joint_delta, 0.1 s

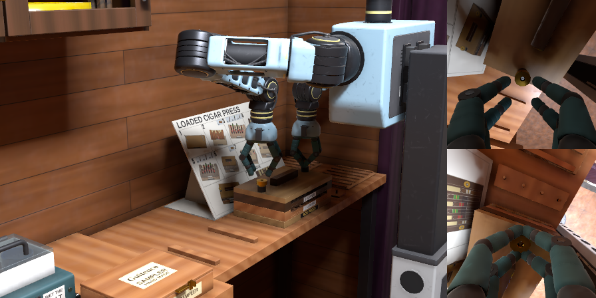R joints 89 53 -118 129 70 -69 -120, 331 -169 109, 0 0 -100, -94 -35 0, 0, tips 21 -4 128, 19 7 130, -19 2 128, -19 -3 129. L joints 96 32 -116 125 -99 69 -63, 332 76 145, 1 0 -100, -91 -41 -1, 30, tips 18 23 131, 19 -23 131, -19 -23 131, -19 23 131. Torso joints 864. Base. Camera -542 1418 617, 58 -78 -25, -80 -60 -1

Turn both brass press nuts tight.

R467512538498496480827500t498522485i500463469m500466471r500535469 L525584495555505517563501t500501500i500500500m500500500r500501500 B500500500
